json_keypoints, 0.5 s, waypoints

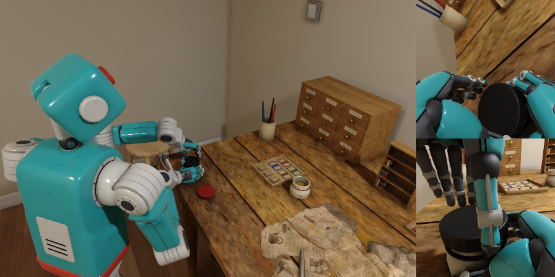R 410 -114 780, 85 22 -49, 32 -94 14, 53, tips 11 -1 82, 14 61 83, 3 62 82, -8 61 80, -17 60 72. L 407 -114 821, -1 1 -100, -87 50 1, 63, tips 10 5 82, 14 -68 83, 3 -67 83, -9 -68 81, -19 -67 68. Camera -308 -426 1403, 80 28 -54, 32 -95 -1
{"right": {"points": [308.0, -139.9, 837.9, 398.0, -79.9, 774.6, 421.2, -148.2, 784.7], "thumb": [10.7, -1.0, 81.9], "index": [14.4, 61.3, 82.8], "middle": [2.9, 62.2, 82.4], "ring": [-7.5, 60.5, 80.1], "little": [-17.4, 59.8, 71.9]}, "left": {"points": [408.4, -115.3, 941.2, 371.4, -93.3, 821.8, 443.3, -134.6, 820.7], "thumb": [9.8, 5.4, 81.7], "index": [14.1, -67.6, 82.8], "middle": [2.7, -67.3, 83.0], "ring": [-8.6, -67.6, 80.6], "little": [-18.8, -67.4, 68.4]}}

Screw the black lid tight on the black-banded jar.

{"right": {"points": [308.5, -141.4, 837.1, 400.8, -87.7, 775.0, 419.4, -142.3, 782.7], "thumb": [8.7, 22.2, 80.1], "index": [13.0, 48.8, 82.9], "middle": [2.9, 55.4, 81.7], "ring": [-7.2, 55.5, 80.4], "little": [-24.3, 59.5, 72.0]}, "left": {"points": [407.8, -116.1, 930.2, 366.0, -117.1, 810.2, 449.3, -113.5, 810.1], "thumb": [9.9, 5.0, 81.9], "index": [14.2, -67.6, 83.0], "middle": [2.7, -67.5, 83.0], "ring": [-8.7, -67.3, 80.5], "little": [-18.7, -67.6, 68.6]}}
